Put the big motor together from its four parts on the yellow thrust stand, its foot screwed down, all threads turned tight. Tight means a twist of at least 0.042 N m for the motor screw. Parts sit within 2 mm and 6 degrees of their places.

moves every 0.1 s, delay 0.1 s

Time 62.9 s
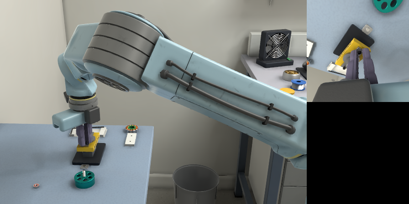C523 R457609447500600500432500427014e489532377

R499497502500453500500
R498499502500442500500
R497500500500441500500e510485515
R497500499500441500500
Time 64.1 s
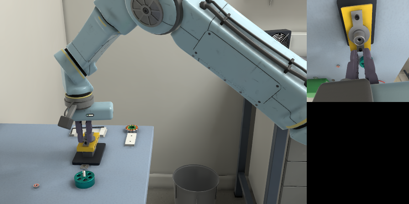C523 R455608446500600500599500517010e503514396

R501500498500440501500
R502500499501440500500
R502500498501440500500
R502500499500441500500
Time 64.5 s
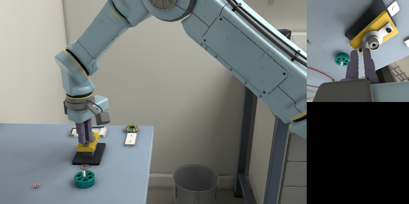C523 R456608445500600500547500588010e509511404

R503500500500441500500
R503500500501441500500
R503500500501441500500
R502500501500440500500
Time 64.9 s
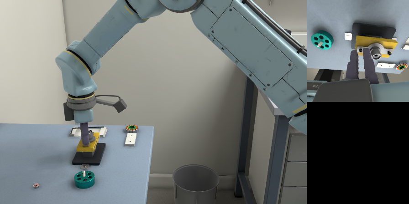C523 R457608445500600500461500592010e514510411

R501500502500441500500
R501500503500442500500
R501500503500443500500
R501503503500444500500
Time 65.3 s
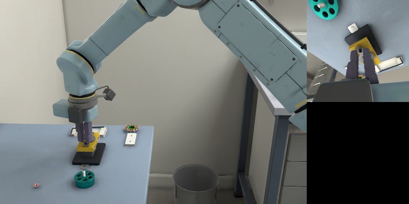C523 R457608446500600500404500528010e519511419

R500506502500445500500
R500506502500463500500
R500503501500485500500
hold
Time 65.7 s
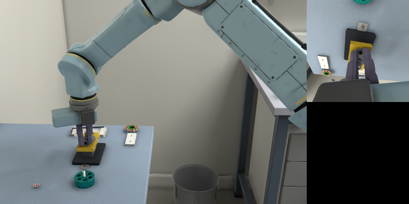C523 R457610447500600500407500463010e522513425

hold
R499500500499500500490
R498500500499504500500
R499500499500524500500
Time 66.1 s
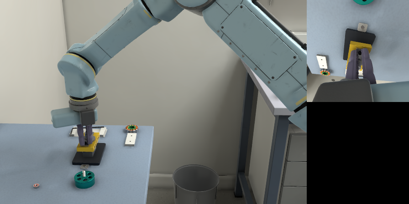C523 R457610446500600499407500463006e522514426

R500500499500546500500
R500500499500555500500
R500500499500557500500
R499500499500558500500
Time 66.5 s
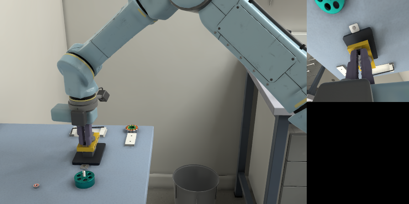C523 R457610446500600499404500529006e519512421

R499500499500558500500
R499500499500559499500
R499500499500559499500
R499500499500559499500
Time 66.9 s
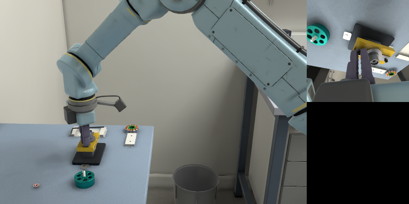C523 R456610445500600500462500593006e515511414

R499500499500559500500
R499500500500560500500
R499500500499560500500
R499500500499559499500
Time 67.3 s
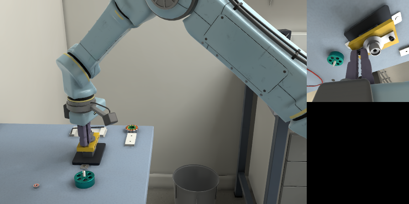C523 R456610446499600500549500587005e510511406

R499500500499559499500e485507479
R499500500499560500500
R499500501500558500500
R500500501499559500500
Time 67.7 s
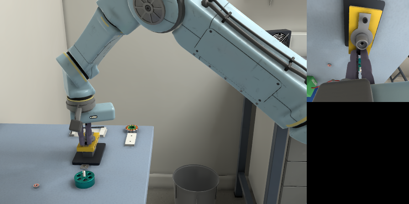C523 R456610446500600500599500516005e504514398

R500500501499559500500
R500500501499559500500
R501500500500560500500
R501500500500560500500
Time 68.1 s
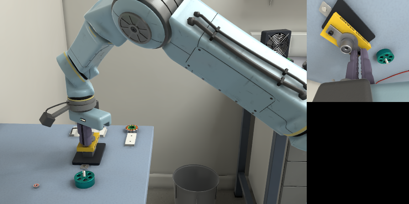C523 R456610447500600500574500433005e498518390

R501500500499560500500
R501500500499559500500
R501500500500559500500
R502500499500559500500
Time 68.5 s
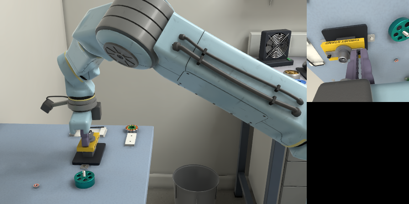C523 R456610447500600500494500400005e493524383

R502500499500558500500
R501500499500539500500
R501500499500516500500
hold
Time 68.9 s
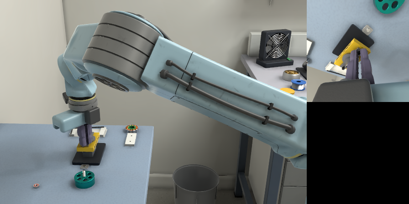C523 R457610447500600500432500427005e489532377

hold
R501496500500499500510
R501493500500495500504
R500493501500474500500
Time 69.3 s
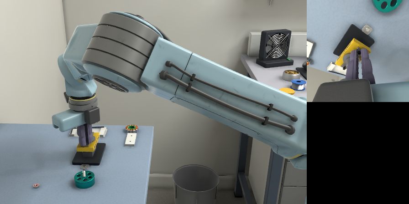C523 R457609447500600500431500428010e488532376

R499498502500452500500
R499501502500442500500
R498500500500440500500
R497499500500440500500
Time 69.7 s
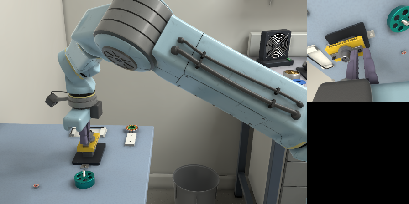C523 R456608447500600500494500400010e492525381

R497499500500440500500
R498500499500441500500
R499500498501440500500e510489514
R499500498501441500500
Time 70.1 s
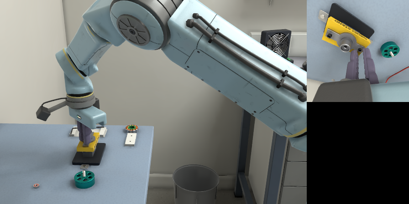C523 R455608447500600500575500434010e498518389

R499500497500441500500
R499500498500441500500
R500499498500441500500
R501500497501440500500
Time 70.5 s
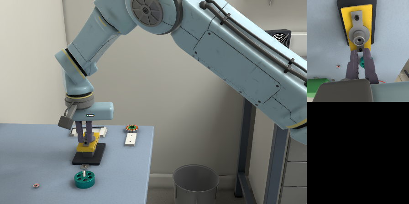C523 R455608446500600500599500517010e503514396

R502500498501440500500
R502500498500441500500
R502500499500441500500
R502500499500442500500
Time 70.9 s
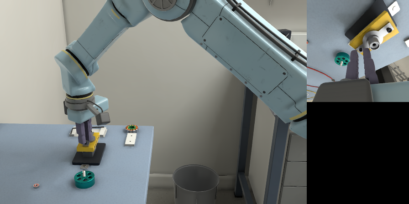C523 R456608445500600500547500588010e509511403

R502499499501441500500
R503500501501440500500
R503500501500440500500
R502500502500441500500
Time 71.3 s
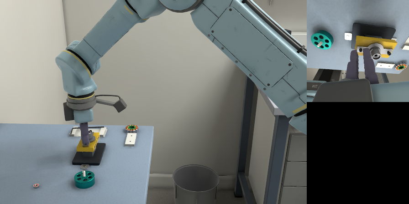C523 R457608445500600500461500592010e514510411

R502500502500441500500
R501500502500443500500
R501501502500443500500
R500503502500444500500
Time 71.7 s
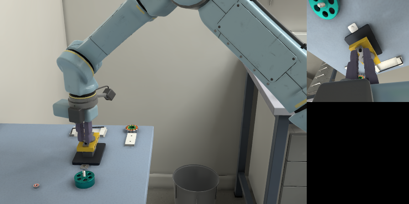C523 R457608446500600500404500528010e519511419

R500506503500445500500
R500506502500462500500
R500503501500485500500
hold
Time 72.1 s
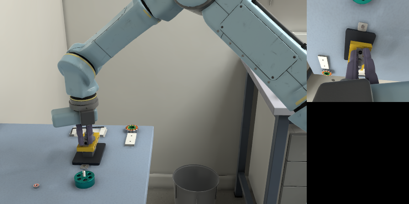C523 R457610446500600500407500464010e522513425

hold
R499500500500500500490
R499500499500504500500
R499500499500524500500
R500500498499545500500
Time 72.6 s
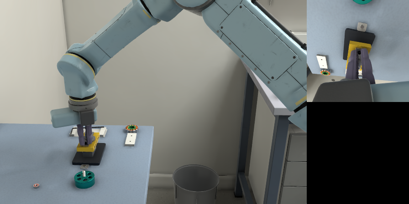C523 R457610446500600500406500465006e521514425

R500500498499554500500
R500500498500557500500
R500500498500558500500
R499500498500559500500
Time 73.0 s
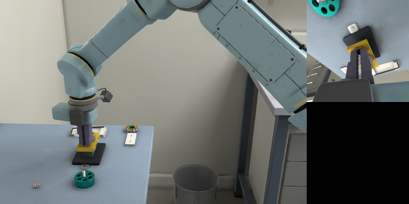C523 R457610446500600499408500539005e518512420

R499500498500560500500
R498500498500559499500
R498500499499559499500
R498500499499560500500
